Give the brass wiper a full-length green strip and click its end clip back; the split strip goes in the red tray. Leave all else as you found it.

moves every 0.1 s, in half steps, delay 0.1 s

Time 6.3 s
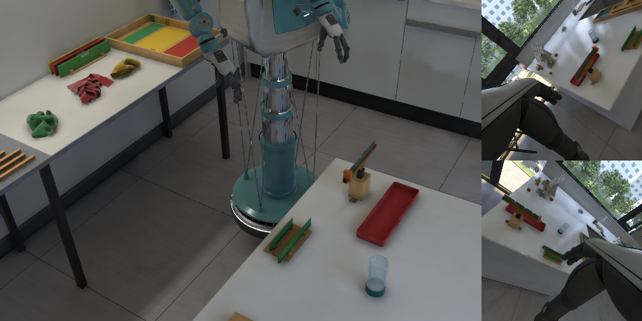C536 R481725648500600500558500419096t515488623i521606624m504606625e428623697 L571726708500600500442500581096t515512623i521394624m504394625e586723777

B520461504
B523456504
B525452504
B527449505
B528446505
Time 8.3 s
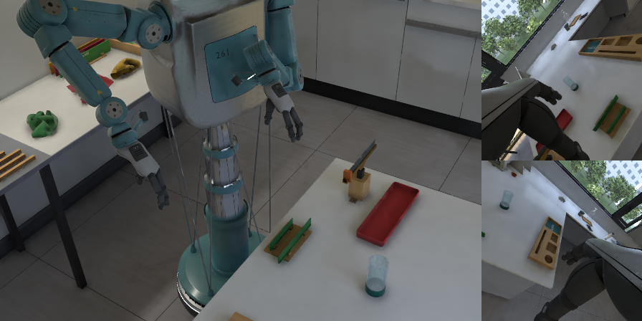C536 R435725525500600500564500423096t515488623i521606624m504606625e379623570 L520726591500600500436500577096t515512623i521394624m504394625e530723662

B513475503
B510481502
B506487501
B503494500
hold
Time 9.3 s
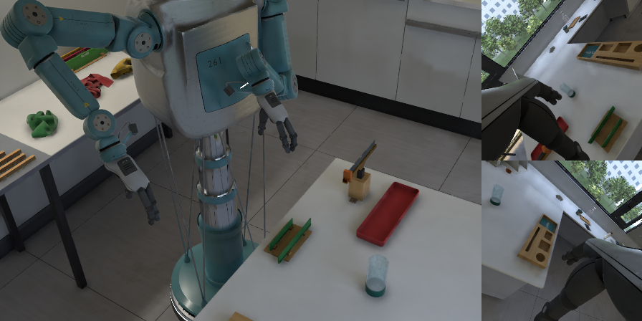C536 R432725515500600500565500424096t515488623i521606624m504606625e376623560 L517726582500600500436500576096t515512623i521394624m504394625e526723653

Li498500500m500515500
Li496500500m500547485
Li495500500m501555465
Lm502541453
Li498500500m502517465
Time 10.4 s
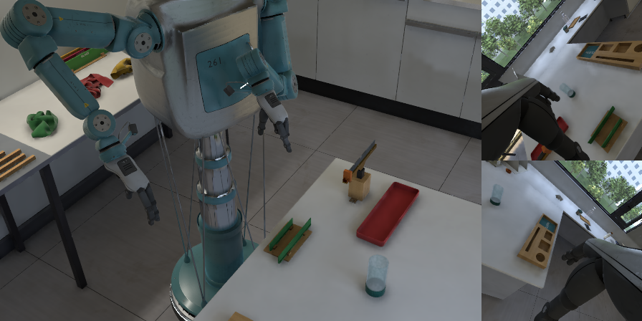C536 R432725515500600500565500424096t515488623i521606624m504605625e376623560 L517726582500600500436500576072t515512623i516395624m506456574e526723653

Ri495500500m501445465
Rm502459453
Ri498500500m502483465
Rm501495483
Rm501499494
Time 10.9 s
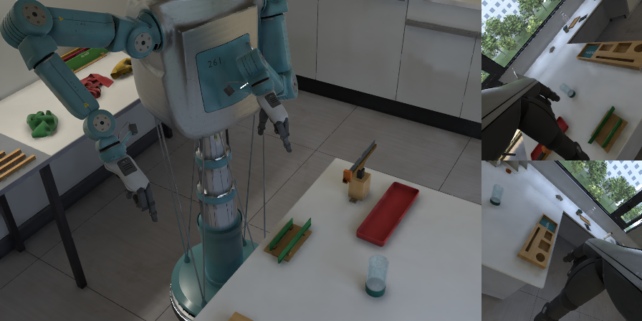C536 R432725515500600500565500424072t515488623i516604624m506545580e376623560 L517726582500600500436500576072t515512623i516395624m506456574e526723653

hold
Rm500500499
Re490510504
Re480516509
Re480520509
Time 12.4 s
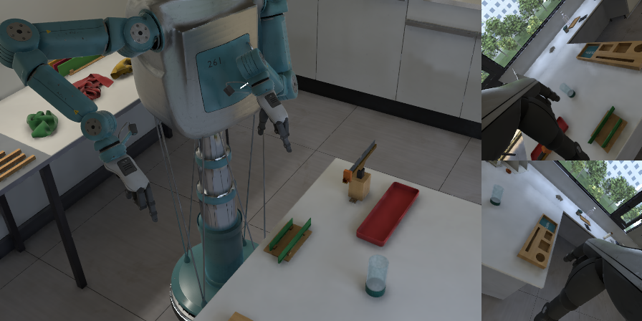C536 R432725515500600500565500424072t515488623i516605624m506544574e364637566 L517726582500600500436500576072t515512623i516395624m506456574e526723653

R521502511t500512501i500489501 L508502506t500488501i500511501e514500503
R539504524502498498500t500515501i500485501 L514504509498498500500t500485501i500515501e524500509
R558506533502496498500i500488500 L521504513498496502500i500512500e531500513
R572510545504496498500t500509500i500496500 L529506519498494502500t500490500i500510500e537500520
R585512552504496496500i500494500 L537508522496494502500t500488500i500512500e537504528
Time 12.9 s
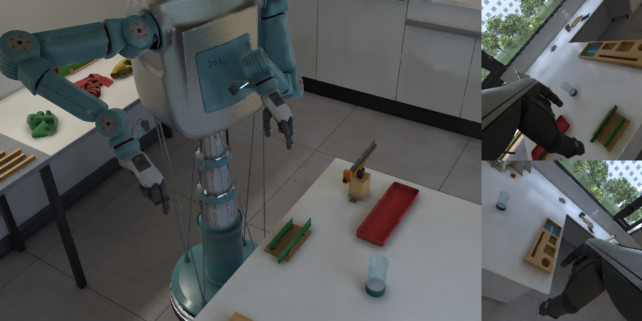C536 R444726523501600502566500425046t515505625i516588626m506544574e365647562 L521727585499600499433500575045t515495625i516413626m506456574e532723656

R593512556504494496500t500501500i499500500 L543510526496494502500t500488500i500511500e532508537
R595512558504494496500t500501500i500499500 L547512530496492502500t500490500i500504500e526510545
R593512556504494498500t500511500i500491500m500500498 L552512534496490502500t500498500i500505500
R591512556504496498500t500501500i500498500m500499500 L554512534496490502500t500498500
R593512558504496496500t500504500i500495500 L556512533496492502500t500501500i500501500
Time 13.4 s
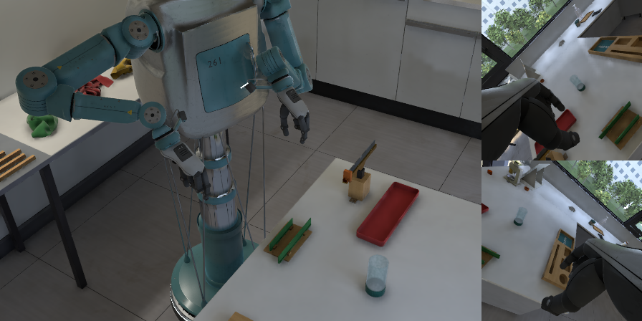C536 R467729536504600505570501428036t515512625i515582626m506544573e374662552 L533730592497600495429502570029t515483625i516424626m506456574e539725665

R593512558504494496500t500496500i500503500m500500501e582582466 L556512533494492502500t500493499i500507499m500500499
R593512556504494496500e591574470 L554512536496492502500t500498500i499501500m501500500e509506558
R593512556502494496500e597570477 L554512536496490502500e507504556
R593514558502494496500 L554514534496490502500m500500501
R593514558504496496500 L554514534496492502500
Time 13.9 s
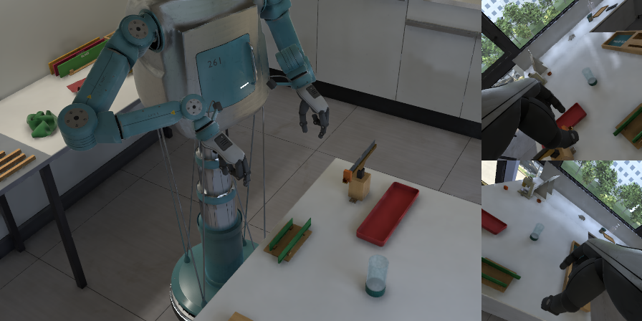C536 R492733552507599508573501432039t515509625i515584626m506544574e397684544 L547733601496599490423503564025t515481625i515426626m507456574e543726680

R593512558504496496500 L554512534494492504500
R593512556504494496500 L556512535494490502500
R593512556504494496500e601534515 L556512535496490502500
R593512558504494496500e599526519 L554512534496492502500
R593512558504494496500 L554514534496492502500
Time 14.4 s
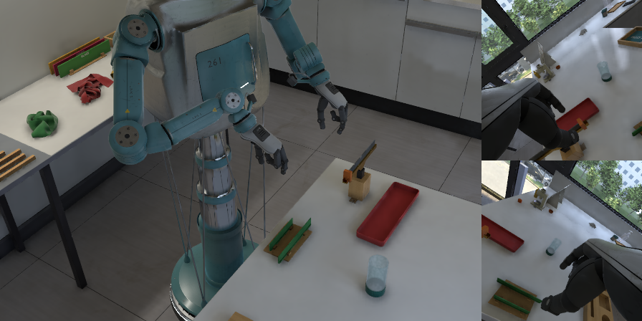C536 R519736569510599513576501436040t515509625i515584626m506544574e430699546 L563736611493599485418503557025t515481625i515426626m506456574e547724697

R593512556504496496500 L554514536496490502500
R591512556504496496500 L554512536494490502500
R591512556504494496500e586508540 L554512534494490502500
R593512556504494496500e586494536 L554512534496492502500
R593512556504494496500e584490540 L554512534496492502500
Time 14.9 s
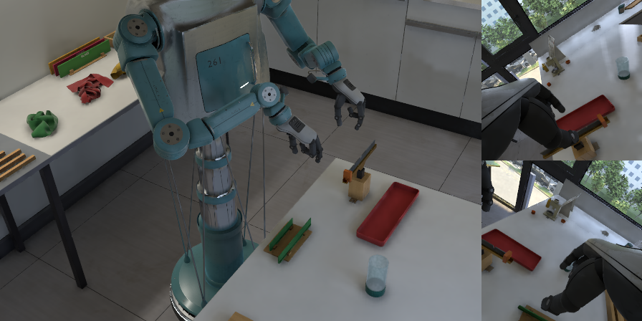C536 R544740584512598517579501439040t515509625i515584626m506544574e454702557 L578740620492598480413503550025t515481625i515426626m506456574e548720710

R593512558504496496500e580494550 L547512530496492502500
R591510558504496496500e577494556 L541510526496492502500
R585510552504496496500e570482551 L535508522496494502500
R574510545502496496500e564464537 L529506519498496500500
R558508533502496496500e551460526 L521506513498496500500
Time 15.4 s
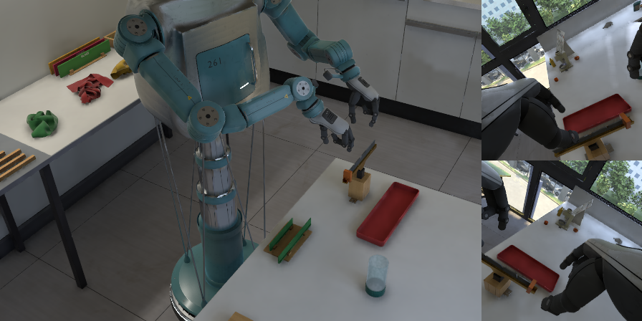C536 R568743599513597520582501443040t515509625i515584626m506544574e475697570 L589742627492597477410503544025t515481625i515426626m506456574e549717716

R539504520502498496500e535468514 L514504509
R520502509e518480507
L502500502
hold
hold
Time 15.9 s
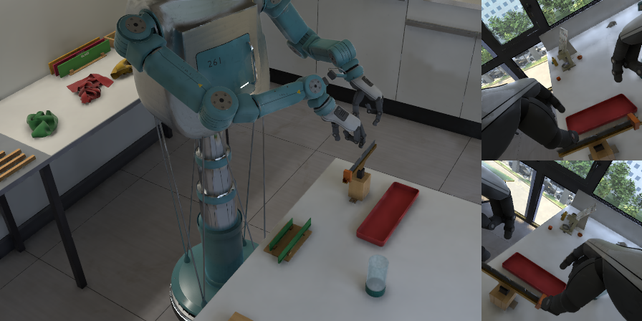C536 R573743602515597521583500443040t515509625i515584626m506544574e480693572 L591743628492597476410503543025t515481625i515426626m506456574e549716718

R500500500
R500506500e500506498 L500506500e500508498
R500520500e500522498 L500520500e492528492
R500538500e502538498 L500538500e483548489
R500550500e502548498 L500550498e479558487
R500554500e500550498 L500554500e481558489
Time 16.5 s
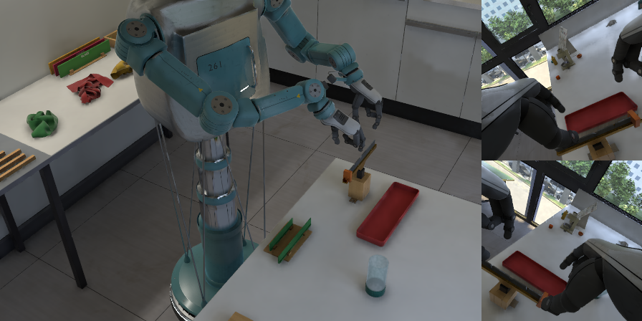C536 R573749602515597521582500443040t515509625i515584626m506544574e480700572 L591749628492597476410503543025t515481625i515426626m506456574e546725716

R500550500e502548498 L500550500e486554491
R500544500e502546496 L500542500e490552490
R500538500e502544494 L500538500e489552488
R500530500e504540492 L500530500e491552486
Re504524492 Le493536486
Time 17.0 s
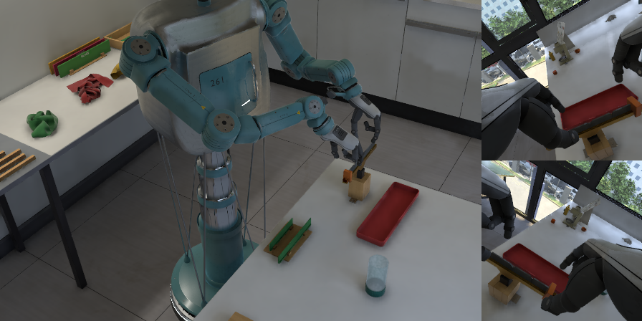C536 R573761602515597521582500443040t515509625i515584626m506544574e480710571 L591760628492597476410503543025t515481625i515426626m506456574e543736714

L500502500
hold
hold
hold
R500508498t500501500i500499500 L502508498t500497500i500503500
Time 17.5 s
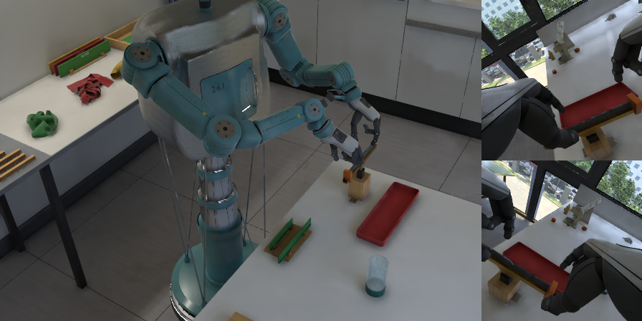C536 R573762602515597521582500443040t515509625i515584626m506544574e481713570 L591762628492597476410504543025t515481625i515426626m506456574e542741712

R500514496t500504500i500496500 L502514496t500494500i500506500
R502524494 L502524494t500494500i500506500
R502532494i500496500 L502532494500498502500t500494500i500507500
R502534494500498500500t500503500i500495500 L502536494t500495500i500507500
R500532496i500495500 L500534496t500495500i500507500
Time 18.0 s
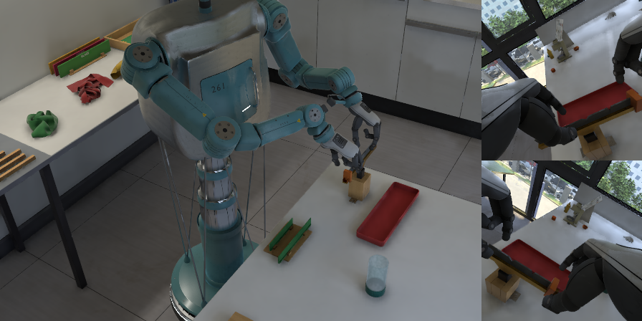C536 R573767601515597521582500443034t515512625i515580626m506544574e480715571 L591767627491597476410503543016t515475625i515432626m506456574e541742712

R500526498t500503500i500495500 L500526498t500495500i501507500
R500518500t500504500i500494500 L500518500t500495500i501507500
R500510500t500504500i500494500 Lt500495500i501507500
R500504500t500505500i500494500 Lt500494500i501507500
Rt500505500i500494500 L500500500t500494499i501507499
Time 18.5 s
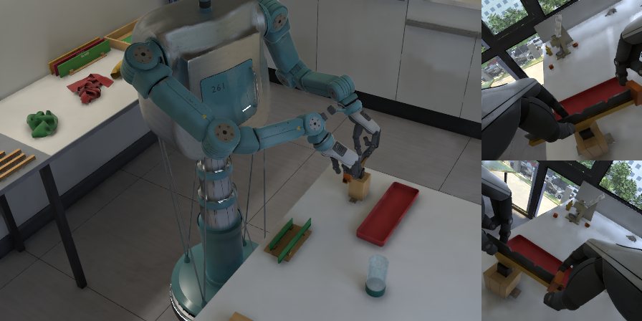C536 R573773600515597521583500444025t515517625i516572626m506544574e480717572 L591773626491597476410502543003t516467625i516443626m506456574e539742711

Rt500505500i500494500 Lt499494500
Rt500506500i500493500 Lt499495500
Rt500506500i500493500 Lt500495498i501507498
Rt499506499i500493499 Lt502485494i503518493m500500497
Ri500498499 Lt503476488i505527486
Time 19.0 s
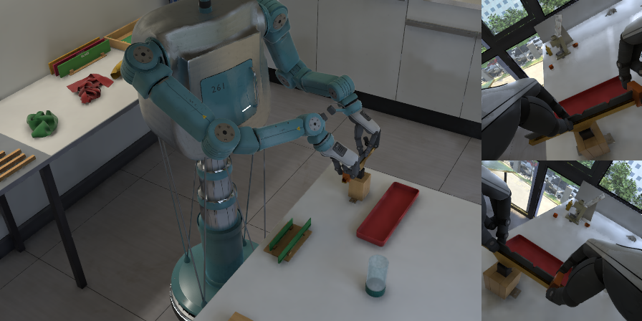C536 R573773600515597521583500444013t516525625i516563626m506544574e480717572 L591773626491597476410502543000t515462625i517448626m506456574e538743711

Rt501512497i502488496m500500499 Lt504473487i506527485m500500497
Rt502521493i504477491m500500497 Lt505471487i506528485m500500497
Rt503529490i506470487 Lt505472487m500500497
R498498500t503528490m500500497 L500504500m500500497
R500494500m500500497 L500510500m500500497
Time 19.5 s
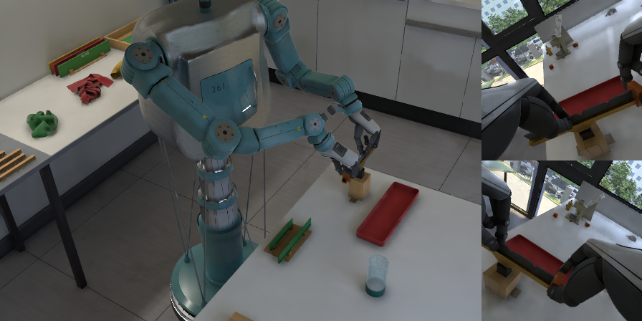C536 R573773600515597521583500444010t515527624i515561625m506544572e480717572 L591773626491597476410503543000t514461624i517450625m506456569e538743711

R500488500m500500497 L498510500
R500480500m500500497 Lm500500497
R500480498
R500478500m500500497 L498506500m500500497
R500478500 L496502498
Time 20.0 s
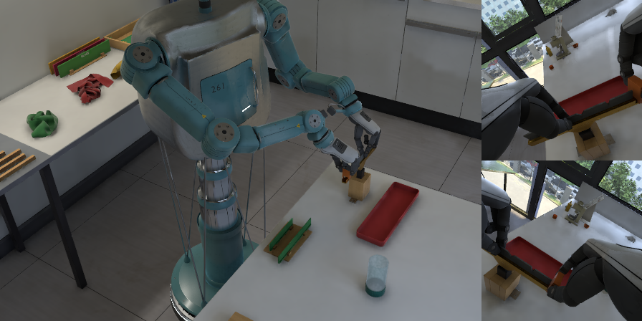C536 R573769600515597521583500444010t515527624i515560626m506544568e480716571 L591773626492597475410503543000t514460624i517450625m506456565e538743711

R500478500m500500497 L494498492
R500484498 L489498486t506473487m500499499
R500490500m500501497 L489498484
L492498490
R502498500
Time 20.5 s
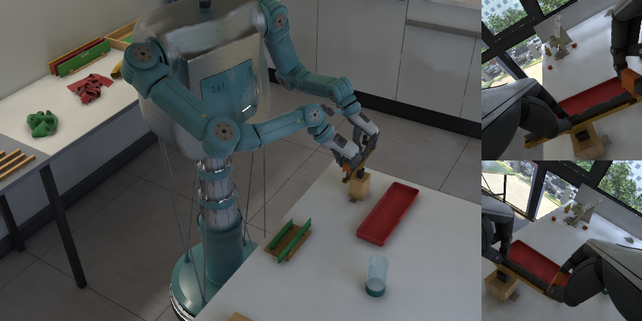C536 R573765600515597521583500444010t515527624i515560626m507544564e480715570 L589773624491597476410502543000t514461624i517450625m506455563e538744709

hold
R500500500
hold
L500500500
R496498494t503524492i505476490 L496500494t506476490i505524488
R489492484500500498500t502521493i504478491e489494478 L489500482t505479491i504521490
R479484469500498496500t502519494i504480492 L476500465t505481493i503519492
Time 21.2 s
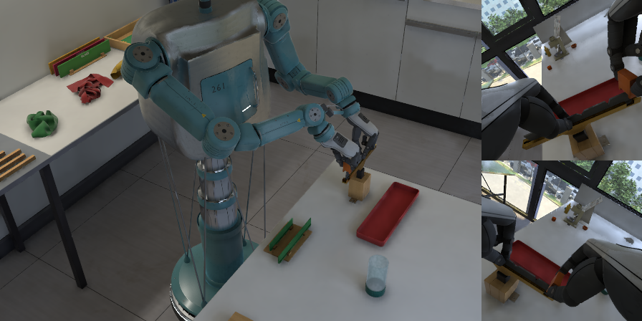C536 R573765600515597521583500444010t515527624i515561626m507545563e480714570 L589773623491597476410502543000t514461624i517450625m506455563e538744708

R466476454498496494500t501518495i503482494 L463500448t505483493i503517492
R453474436498494492500t502517495i503483494 L455500434t505484494i503517493
R440478425496494490500t501516496i502484494e425496427 L450498426t504484494i502515493
R432488419495494488500t502515496e411496428 L448498424t504485495i502515494
R426502419497494488500e401498437 L448500422i503514495e493508440
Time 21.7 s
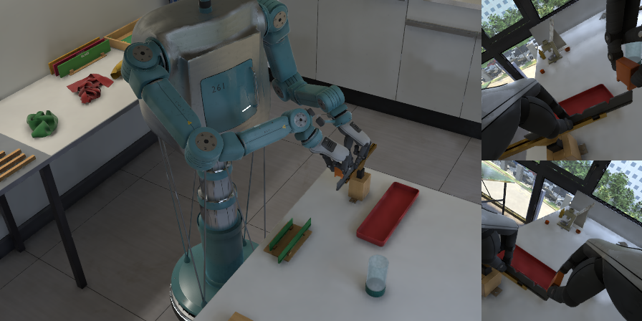C536 R561759584521596519585492448011t515527624i515561626m507545563e462713551 L578773607491597476410502543000t515462624i517451625m506455563e533749692

R424512421497492488500t502515496i503485495e395500449 L448500422i502512495e522498449
R424516421495492488500e394498457 L448498424t503484494i498512494e530494449
R424516421495494488500e394494467 L453498430e528494449
R422516422496494490500t501514496i502486495e397488473 L457496436i500511495e530490451
R422516424498494490500e401482481 L463490448t505483494i501509496e532486456
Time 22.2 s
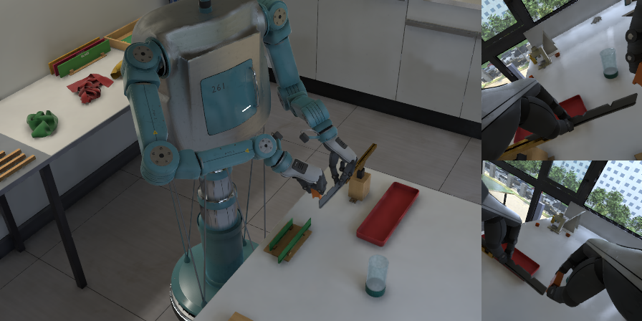C536 R543761564530594517586481453011t516527624i517561626m507545563e439713542 L566773588491597476409503542000t515464625i518453624m506455563e537748680

R424516423497494488500i501486495e405478486 L472480457e528486461
R424516423495492488500 L489478471i500512495e525488469
R424516421495492488500 L507482486
R428514425497494488500 L532490500e510496502
R437514435498496490500 L551498516e513498517
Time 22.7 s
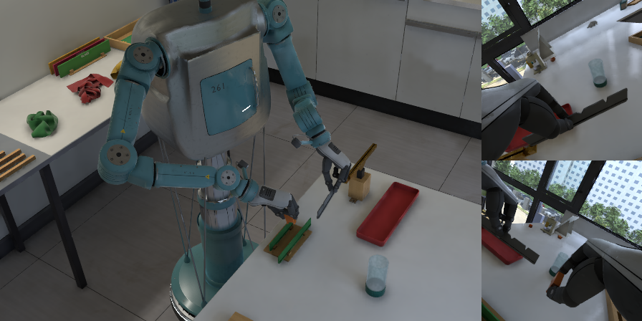C536 R523765543539591516587470460011t516526624i515560626m507545563e414707538 L561768578492597476410503542000t516461624i517449625m506455563e544745671

R450512450498496494500 L569504529498502500500
R466508466498496496500 L588506536
R483502479 L600506539
R494502490500500498500 L604506541
L602512541500500498500
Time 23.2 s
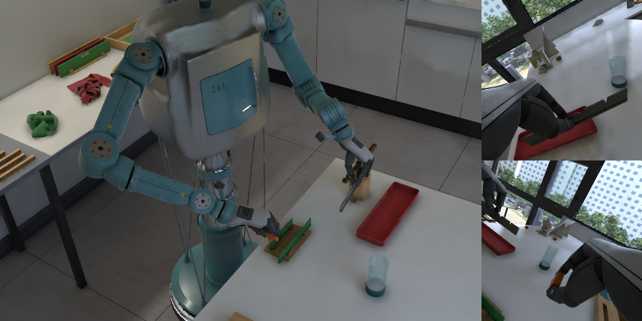C536 R511767531544588516586464463011t516526624i515560626m507545563e405702539 L583769587491596475410503543000t516461624i517449625m506455563e554742681

L598526539
L586548534
L571570529500502500500
L553582522
L537582516e502498500
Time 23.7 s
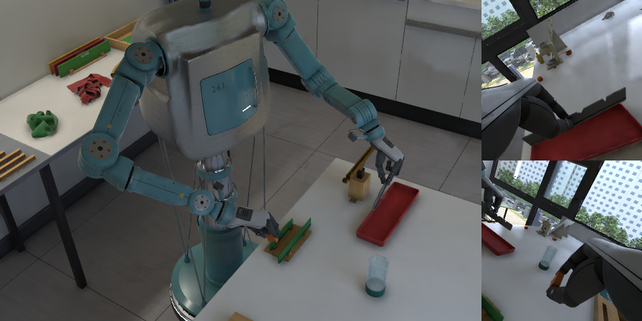C536 R511768531544588516586464463011t516526624i515560626m507545563e405702539 L605779595491597475410503544000t516461624i517449625m506455563e559738686

L523570511
L516548507
L508526502
L502510500
hold
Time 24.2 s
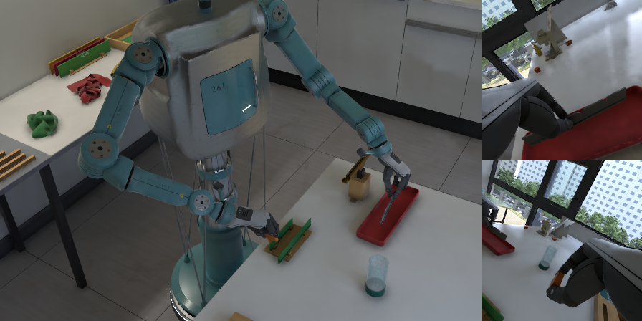C536 R511768531544588516586464463011t516526624i515560626m507545563e405702539 L611795598491597475410503544000t516461624i517449625m506455563e560738685

hold
hold
L500504500500502500500
L500512500498506502500
L500522500498510506500
L500532502498512508500
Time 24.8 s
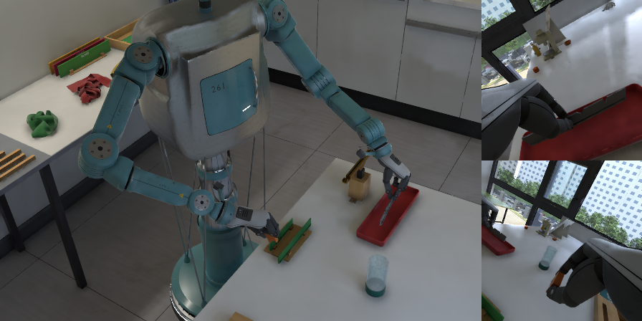C536 R511768531544588516586464463011t516526624i515560626m507545563e405702539 L611797598489596475412502547000t516461624i517449625m506455563e560738684

L500536502498512508500
L500534500498510506500
L500528500
L500520500
L500512500500502500500
